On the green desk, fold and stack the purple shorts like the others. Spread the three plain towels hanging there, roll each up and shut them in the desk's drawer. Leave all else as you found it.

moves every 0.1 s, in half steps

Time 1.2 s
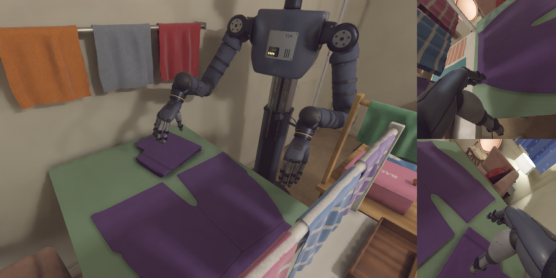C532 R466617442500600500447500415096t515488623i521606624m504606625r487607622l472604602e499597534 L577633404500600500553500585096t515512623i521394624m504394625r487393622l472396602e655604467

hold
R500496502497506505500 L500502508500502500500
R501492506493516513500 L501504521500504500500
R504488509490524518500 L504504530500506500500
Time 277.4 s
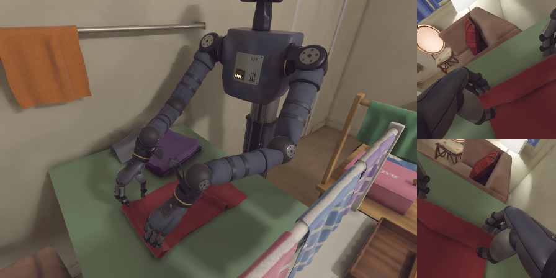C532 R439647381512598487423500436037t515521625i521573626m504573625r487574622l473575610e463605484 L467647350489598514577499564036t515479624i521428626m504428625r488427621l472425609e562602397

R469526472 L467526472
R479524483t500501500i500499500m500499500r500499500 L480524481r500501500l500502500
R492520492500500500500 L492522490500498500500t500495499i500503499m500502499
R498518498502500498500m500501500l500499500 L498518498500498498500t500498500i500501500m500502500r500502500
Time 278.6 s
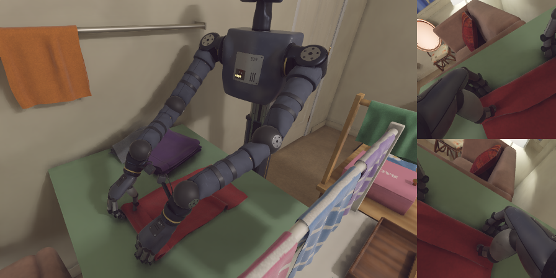C532 R434658377514598489423504436032t515524624i521571625m504571625r487570622l473572609e465601476 L462657346492598516577496564030t515475624i521431625m504430625r488430621l473428609e550594397

Rt499498500l500501500
hold
Ri500501500m500501500r500498500l500498500 Lr500502500l500502500
Rt500504500i500499500m500499500r500495500l500496500 L502502502t500495500i500502500m500501500r500505500l500505500
R502502502t500502500i500498500m500497500r500498500l500498500 Lt501490498i500505499m500502499
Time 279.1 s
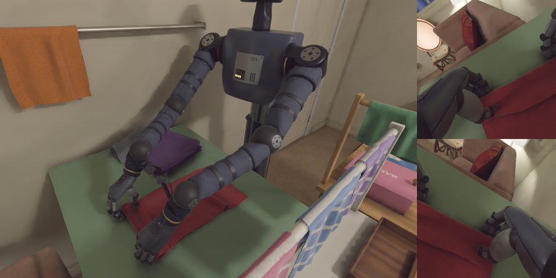C532 R434658377514598489423504436033t515523624i521571625m504572625r487569622l473571609e465601476 L462658346492598516577496564029t515474624i521431625m504431625r488432621l473430609e550594397

R503502503498500502500t500502500i500499500m499500500r500497500l500498500 L503502503500500502500t501486497i500507499m500504499l500504500
Rt500507499i500497500m500498500r500498500l500498500 Lt501488497i500507499r500503500l500503500
R502500502500500502500t500499500i500501500m500501500 L502500500498500502500m500504500
R503500503499500504500t500503500i500498500m500498500r500498500l500498500 L502498500497500503500t500495499i500503499m500503500r500503500l500503500
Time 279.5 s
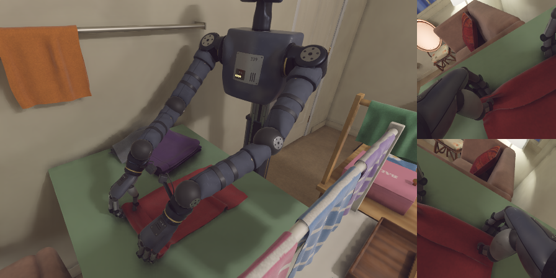C532 R435658378513598488423502436026t516528624i521569625m504570625r487566622l472569609e465602478 L463658346491598515577498564010t516462621i521439624m504435624r488436621l473435609e552596397

R503500503494500507500t500508498i500496499m500497499r500498500l500498500 L503500503494500509500t500496499i500503499m500503500r500503500l500503500
R505500503489500512500t500512497i500493499m500496499 L505498503489500514500t500496499i500503499m500503499r500503500l500503500
R507498504487500513500t500511497i500494499m500496499r500498500l500498500 L507498506486500515500i499503500
R505498503487500513500m500497500l500498500 L505498505486500515500t500496499m500503499r500502500
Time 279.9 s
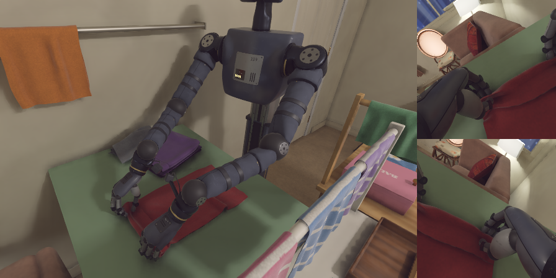C532 R435657378505598481423492436013t516537621i521564624m504566624r487564622l472567609e466606482 L464657347482598507576509564007t517460621i521440624m504437624r488440621l472438609e559602399

R505498505489500514500t500504499i500496499m500497500r500498500l500497500 L505498505488500516500i500504499m500503500l500501500
R505498505488500516500t500503500r500498500 L505498503486500515500t500496499m500503500r500502500
R507500506485500519500t500503500i500497500m500497500r500498500l500498500 L505500503486500517500t500496499i500505499l500502500
R507500506483500521500t500504500r500498500l500498500 L507500506483500521500m500503499
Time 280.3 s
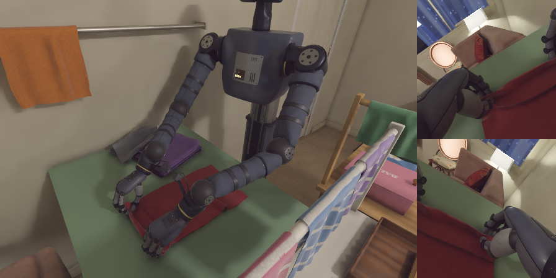C532 R436657379493596472426476438006t516540621i521561624m504563624r487562622l472564609e469610488 L464657347470595497574525562005t517459621i521440624m504438625r488442622l472439609e566609403

R507500506481500520500t500503499i500497500m500497500r500497500l500498500 L507500506483500523500t499495499m500503499r500501500
R507500506481500522500t500504499i500496499m500497499r500497500l500497500e518522527 L507500506483500521500i500505498m500504499r500501500l500501500
R507500506481500522500t500504499r500497500 L507502506483500521500i500506498r500502500l500501500
R507502506483500521500m500498500 L507502506483500521500t499495498l500502500
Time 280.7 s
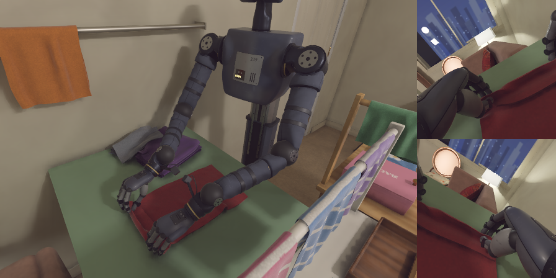C532 R437656379477588458431455443003t516542621i521559624m504561624r487559622l472560609e473615494 L465656348455588485569545557004t517459622i521440625m504439625r488443622l472441609e572614408

R505502503489500514500i500496499m500498500l500499500 L505500503489500512500m500504499
Rt500504499m500497500r500499500l500499500 L502500500
R500500500i500495499m500497499r500499500l500499500
Rt500505499m500497499r500498500l500499500 Lt499494498
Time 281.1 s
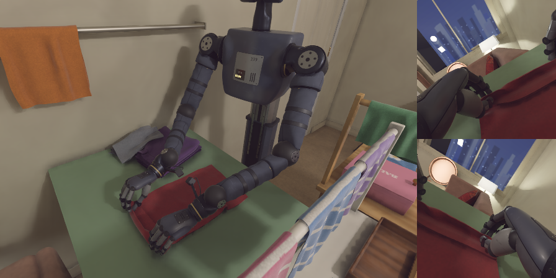C532 R437656380472584454434448445003t516542622i521560624m504560625r487557622l472559609e476617495 L465656348450585481566551555003t517458622i521440625m504440625r488444622l472443609e574616410

Rt500505498i500494499m500497499l500499500
Rt500506498l500498500 Lr500501500
Rm500496499r500499500 Li500507498
Ri499494498
Rt500507498r500499500
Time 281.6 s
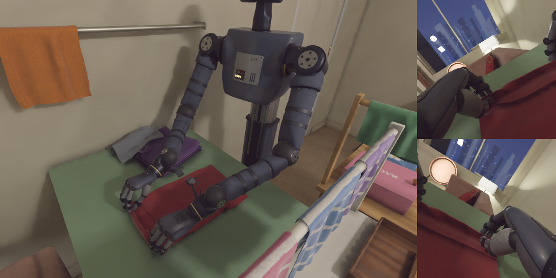C532 R437656380472584454434448445002t516542622i521559625m504559625r487555622l472557609e476617495 L465656348450585481566551555003t517458622i521441625m504440625r488445622l472443609e574616410

R500496500l500499500 L498498500
R500494500i500493498r500499500 L500494500
R500494500m500496499 L500492500
R500492500r500499500 L500492500
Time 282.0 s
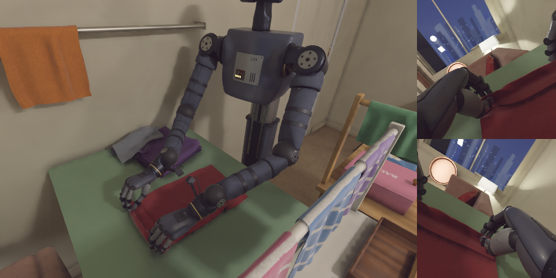C532 R437655380472584454434449445002t516542622i521559625m504559625r487554622l472556609e476617495 L465655348450585481566551555003t517459622i521441625m504440625r488445622l472443609e574616410

R500488500t500508497 L500490500
R500486500r500499500l501499500 L502488500
R500486502m501496498 L502486500
R502486502 L500484500
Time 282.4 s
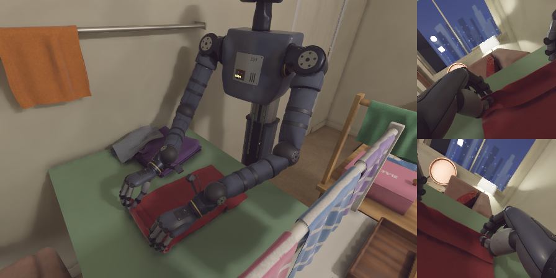C532 R438652380472584454434448445002t516542622i521559625m504558625r487554622l473555609e475617496 L465652348450585481566551555003t517459622i521441625m504440625r488445621l472443609e574616410

R502486502 L500486502
R503488503498500502500i500492497 L503488505497500503500
R507488506497500503500 L508490508497500505500
R514490511497500505500 L514490511497500505500
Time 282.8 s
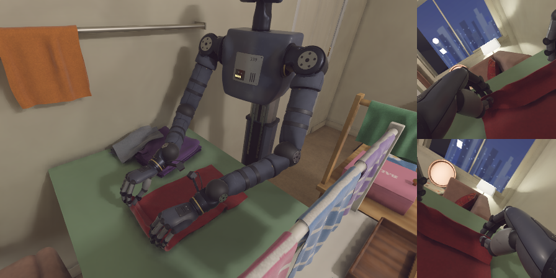C532 R439650381471583453435446446002t516542622i522559625m505558625r487553622l473555609e475617497 L467650349448583479565554554003t517459622i521441625m504440625r488445621l472443609e576617411

R521492517494500507500 L519490515495500505500
R524492520494500507500 L524490520494500507500
R526492522495500505500 L526492522494500507500
R519494515497500503500e504506519 L519496515
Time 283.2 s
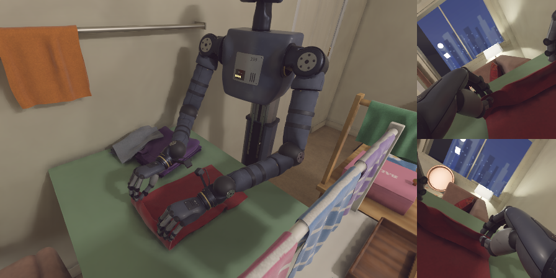C532 R444648385467580450438442448002t517542622i522559625m505558625r487553622l473555609e478620503 L472648353445580476562559552003t517458622i521441625m504440625r488445621l472443609e582620416

R507498506
L500502500
hold
hold
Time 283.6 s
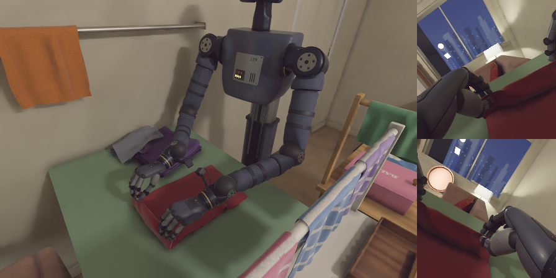C532 R444648385467580450438442448002t517542622i522559625m505558625r487553622l473555609e478620504 L472648354445580476562559552003t517458622i521441625m504440625r488445621l472443609e583621417

hold
R508502508497500503500 L508500508497500503500
R515504514495500505500 L515504514497500505500
R519506515495500505500 L517506514495500505500
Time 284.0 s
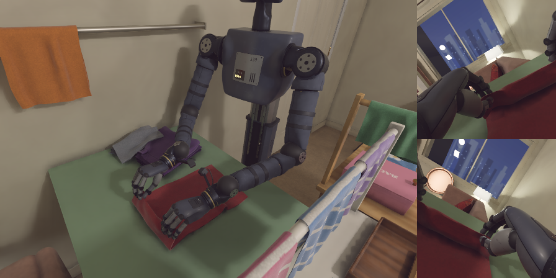C532 R446648387465578448439439449002t517542622i522559625m505558625r487553622l473555609e480621505 L474648355443578475561561551003t517458622i521441625m504440625r488445621l472443609e585622419

R517506514497500505500 L517506514495500505500
R516512512497500503500 L516510512
R512514511 L512514511500500502500
R512516511498500502500 L510514510497500503500
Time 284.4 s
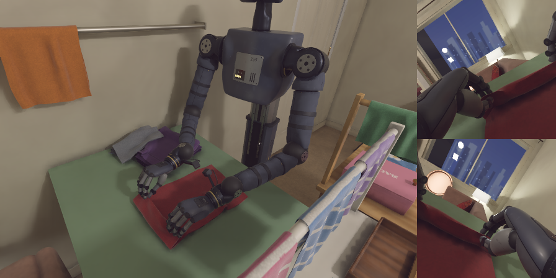C532 R449651390463576446441436451002t517542622i522559625m505558625r487553622l473555609e483623508 L477651358441576473559564549003t517458622i521441625m504440625r488445621l472443609e589623422

R510516509 L510516509
R507510506 L507510506
hold
R500500500
hold
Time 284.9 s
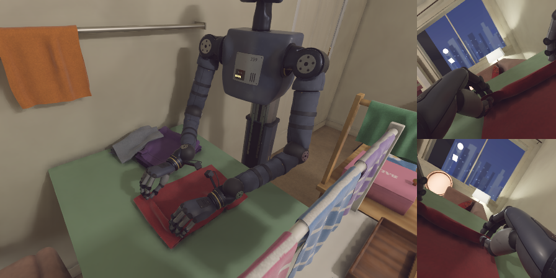C532 R450653391463575446441436451002t517542622i522559625m505558625r487553622l473555609e484624510 L478653359440575473559564549003t517458622i521441625m504440625r488445621l472443609e590624423

hold
R498496498 L498496498
R495494497502500498500t500507498i499493498 L497494497502500498500
R495494497t499503499i499495498m500498499r500502500l499502500 L497494497503500497500t499498500i499504499m501503499r500498500l500499500
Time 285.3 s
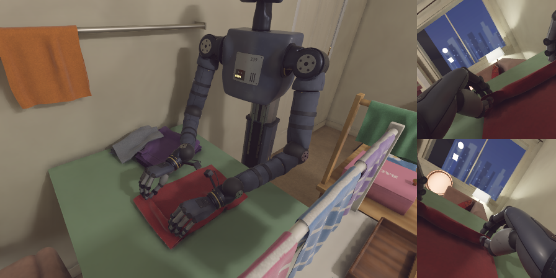C532 R450652390463576447440437450002t516542622i521559625m505558625r487553622l473555609e484623509 L478652359441576473559563550003t517458622i521441625m504440625r488445621l472443609e590624423

R497494497502500498500t499495501i499500500m500502500r500507500l499507500 L497494497t498506502i499499500m501498500r500493500l500494500
R498494500502500498500t499487502i500506500m499507500r501508499l500508500 L498492498502500498500t498512502i500495500m500495500r500491500l500490500
R500494500503500497500t499490502i500504500m499504500r500507500l500507500 L498494500503500497500t498511502m500496500l500493500
R500494500503500495500t499488501i500508500m500508500r500510500l500509500 L500496500503500495500t499512501i500492500m500494500r500492500l500492500
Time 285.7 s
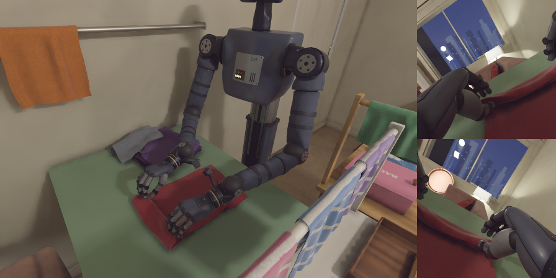C532 R450651390465578448439439449017t515531624i521563625m504563625r488562621l472564609e483623509 L477651358443578475561561551019t515470624i521436625m504435625r488436621l472434609e589623422

R500496500503500495500t500496500i500503500m500503500r500505500l500505500 L502496500505500495500t500505501i500496501m500497500r500496500l500496500
R502496502506500493500t500492500i500507500m500507500r500508500l500508500 L503496503506500493500t500507500i500494500m500494500r500493500l500493500
R503496503506500493500t500497500i500503500m500502500r500503500l500504500 L503496503506500493500t500503500i500497500m500497500r500497500l500497500
R503496503506500493500t500493500i500507500m500507500r500507500l500508500 L503496503506500493500t500506500i500494500m500494500r500494500l500494500
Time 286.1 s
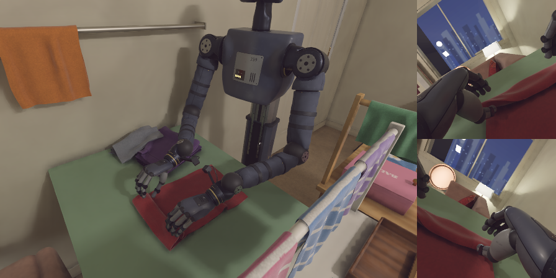C532 R450650391469582451436444447030t515524624i521570625m504570625r487570622l472572609e482623508 L478650359447582478564556553032t515476624i521430625m504430625r488429622l472427610e589623421

R503496505508500492500t500497500i500503500m500503500r500503500l500503500 L503496503506500491500t500503500i500497500m500497500r500497500l500498500
R503494503511500488500t500494500i500506500m500506500r500506500l500506500 L503494503511500488500t500506500i500495500m500495500r500495500l500495500
R503492503514500483500t500497500i500503500m500503500r500503500l500503500 L503492503516500483500t500503500i500497500m500497500l500497500
R502492500517500479500t500495500i500505500m500505500r500505500l500505500 L502490502517500479500t500505500i500495500m500495500r500495500l500495500
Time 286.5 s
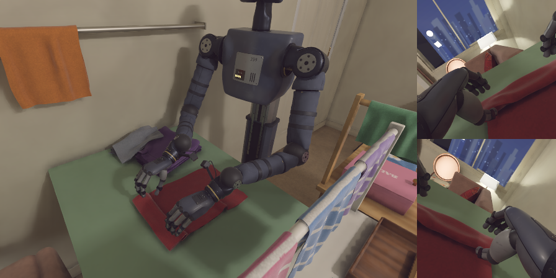C532 R451649392478589459431457442042t515519624i521576625m504576625r487576622l472578609e479622507 L479649360456589486569543558042t515482624i521425625m504424625r488424622l472422610e588622419

R500490500517500479500i500503500m500503500r500503500 L500492500517500479500i500497500m500497500r500497500
R498490498517500479500e474484478 L497490497517500479500
R493490494517500481500i500499500l501500500e471480473 L493490494517500481500t501500500e475480464
R488492491517500481500i500499500e464476469 L488492491515500481500e476474453
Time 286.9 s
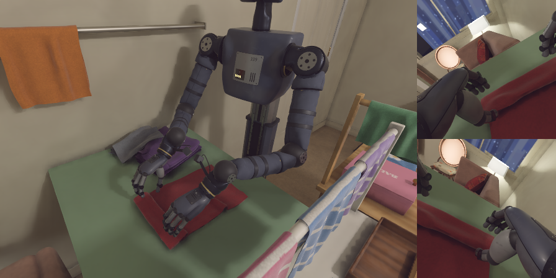C532 R451647391493595471425475438047t515516624i521577625m504578625r487579622l472581609e474618502 L479647360470595498574525562047t515484624i521422625m504422625r488421622l472419610e583619413

R484492488517500481500e458470468 L487494487515500481500e473468449
R481492485516500483500e465468463 L481492483517500481500e463466455
R481492483514500483500m500499500 L481492483514500483500
R488494489 L488494491509500490500
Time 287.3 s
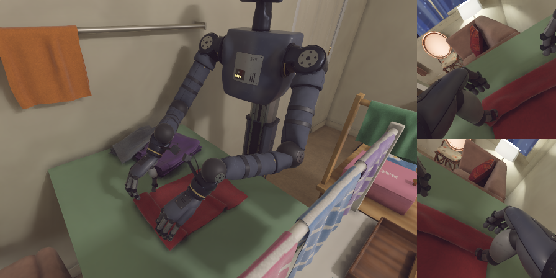C532 R448646388505598482423492436047t515516624i521577625m504578625r487579622l473580609e467612494 L475646357483598508576508564047t515484624i521422625m504422625r488421622l472419610e575612403

R497496497503500497500
hold
hold
R491508494500500498500t500501500r500498500l500498500 L492506492502500498500t500499500r500502500l501502500e493488484
